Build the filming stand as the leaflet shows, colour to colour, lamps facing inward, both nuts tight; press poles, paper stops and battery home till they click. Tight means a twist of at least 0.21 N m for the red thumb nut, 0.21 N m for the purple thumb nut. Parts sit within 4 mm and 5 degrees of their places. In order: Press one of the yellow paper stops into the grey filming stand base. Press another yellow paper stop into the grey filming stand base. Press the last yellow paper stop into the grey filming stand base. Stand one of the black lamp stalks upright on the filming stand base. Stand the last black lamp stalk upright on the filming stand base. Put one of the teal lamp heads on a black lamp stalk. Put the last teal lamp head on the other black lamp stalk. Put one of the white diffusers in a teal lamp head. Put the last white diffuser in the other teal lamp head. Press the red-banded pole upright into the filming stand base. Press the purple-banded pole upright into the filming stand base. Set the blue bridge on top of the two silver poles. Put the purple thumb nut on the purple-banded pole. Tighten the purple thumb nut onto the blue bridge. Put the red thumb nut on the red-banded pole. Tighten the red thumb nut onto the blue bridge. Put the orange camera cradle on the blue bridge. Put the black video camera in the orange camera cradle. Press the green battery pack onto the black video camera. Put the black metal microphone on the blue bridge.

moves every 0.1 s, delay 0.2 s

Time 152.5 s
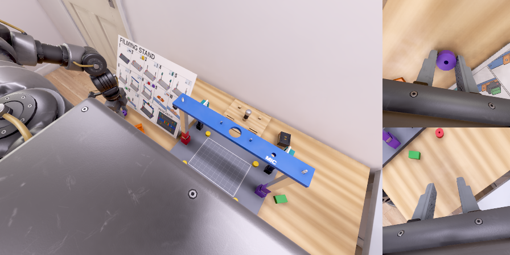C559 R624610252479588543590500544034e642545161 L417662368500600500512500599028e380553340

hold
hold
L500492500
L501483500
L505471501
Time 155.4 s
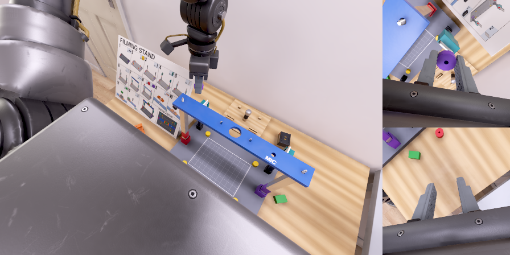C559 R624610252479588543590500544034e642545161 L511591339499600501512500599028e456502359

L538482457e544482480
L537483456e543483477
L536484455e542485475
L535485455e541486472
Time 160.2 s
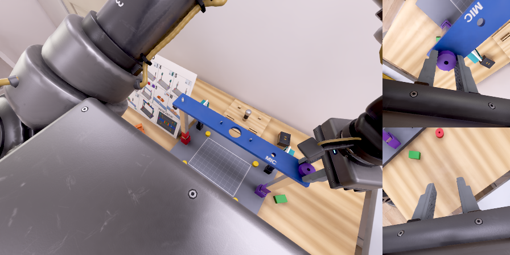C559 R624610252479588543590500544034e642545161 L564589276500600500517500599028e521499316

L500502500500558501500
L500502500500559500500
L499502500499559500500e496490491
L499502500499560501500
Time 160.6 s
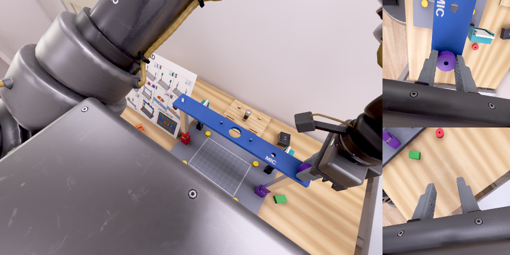C559 R624611252479588543590500544034e642545161 L564590276500600500580500560027e520495313

L499502500500560500500
L499502500500560500500
L499502500500559500500e500499497
L499502500500559500500
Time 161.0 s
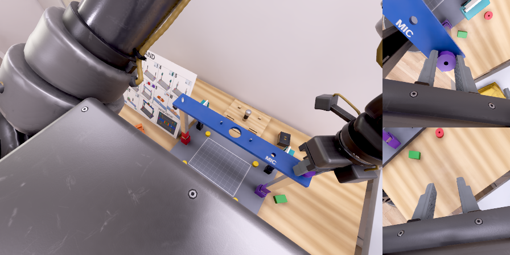C559 R624610252479588543590500544034e642545161 L564590276500600500600500492027e518491310

L499502500499559501500e501502501
L499502500500560501500
L499502500500560500500e502504503
L499502500500559500500
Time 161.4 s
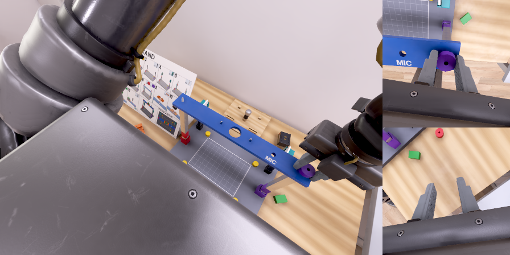C559 R624610252479588543590500544034e642545161 L564590276499600500554500416027e518490309

L499502500499559500500e502503503
L499502500499560500500e501502502
L499502500499559500500
L499502501500560501500e501502501
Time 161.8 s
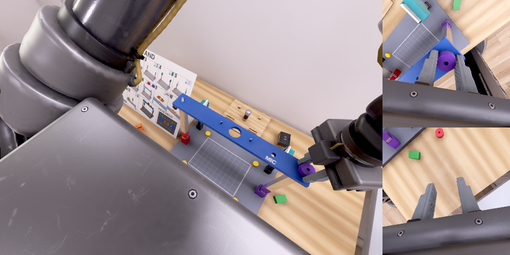C559 R624610252479588543590500544034e642545161 L564590276500600500485500401027e518490309

L499502501500560500500
L499502501499559500500e501503503
L499502501499559501500
L499502501500557501500e501502500
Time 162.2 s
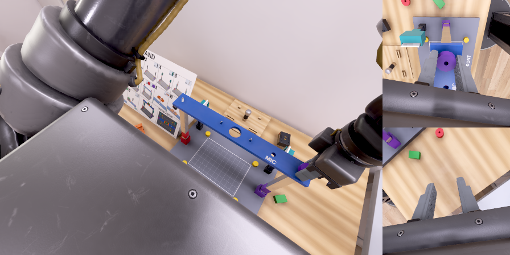C559 R624610252479588543590500544034e642545161 L564590276500600500412500452027e518490309

L499502501500544500500e502505503
L499502501500530500500
L499502501500522500500
L499502501500520500500
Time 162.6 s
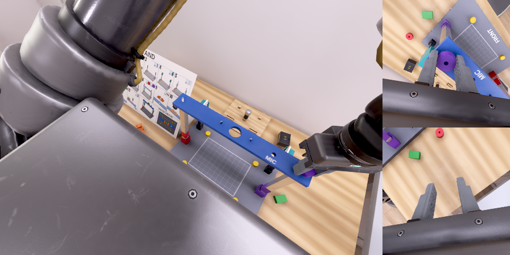C559 R624610252479588543590500544034e642545161 L564590276500600500402500519027e518491310

L499502501500520500500
L499502501500520500500
L499502501500524501500e503504503
L499502501500526501500
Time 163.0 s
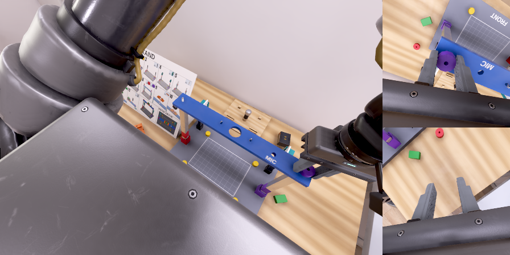C559 R624610252479588543590500544034e642545161 L564590276500600500409500543027e518490309

L500502501500518500500
hold
hold
hold
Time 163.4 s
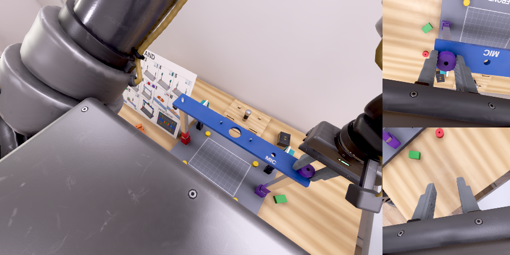C559 R624610252479588543590500544034e642545161 L564590276500600500427500568027e518490309

L500500500
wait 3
L500501501500489500512
L500502501500476500500
L499502501500461500500
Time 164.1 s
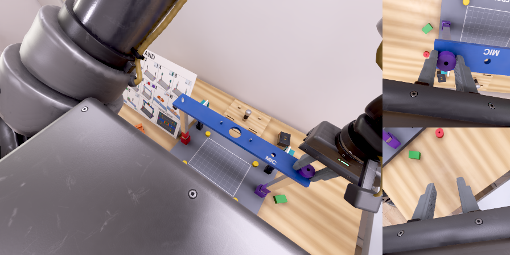C559 R624610252479588543590500544034e642545161 L564590276500600500426500568027e518491309

L499501501500450500500
L500500500500444500500
L500500499500443500500
L500499500501443500500
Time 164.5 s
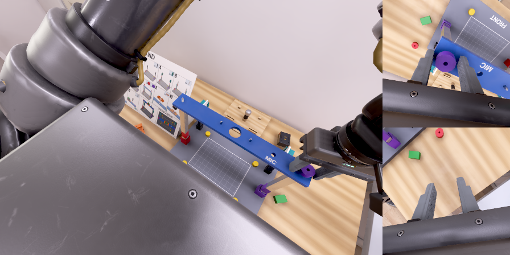C559 R624610252479588543590500544034e642545161 L564591276499600500401499516039e520494313

L500500500501442500500
L500500500500443500500
L499500500500442500500e503509506
L499499500500442500500
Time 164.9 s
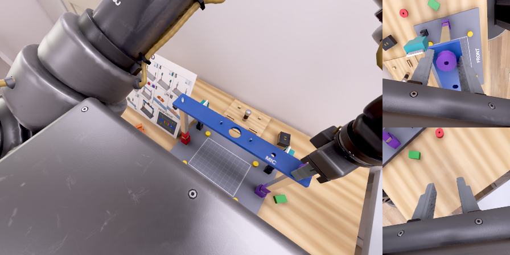C559 R624610252479588543590500544034e642545161 L564590276499600500414500449039e521498315

L500500500501442500500
L500500500501443500500
L500500500500443500500e500500500
L500499500500443500500
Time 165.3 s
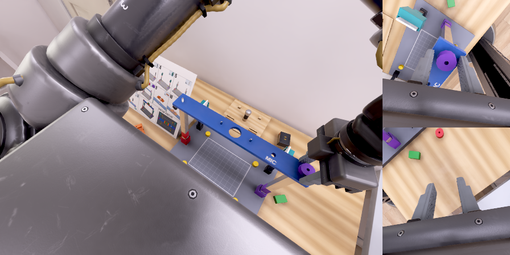C559 R624610252479588543590500544034e642545161 L564590276499600500478500402039e522502318

L499499500501443500500e500499500
L499500500500442500500e500498498
L500500501500443500500
L500500500500443500500e500502501
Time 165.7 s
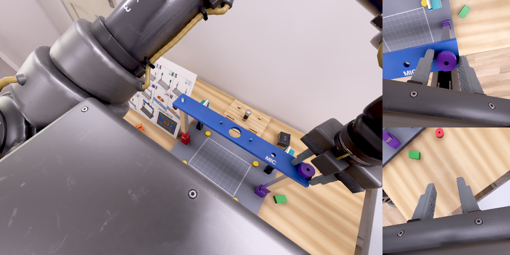C559 R624611252479588543590500544034e642545161 L564590276499600500563500422039e523502318

L500499500500442500500e500499498
L499500500501442500500
L499499500501442500500e500499499
L500500500500443500500e500499499
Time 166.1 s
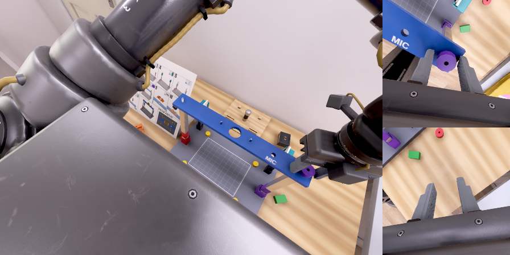C559 R624610252479588543590500544034e642545161 L564590276500600500598500481039e522502318

L500500500500443500500
L500500500500442500500e499498499
L500500500500444500500e499497498
L500499500500454500500
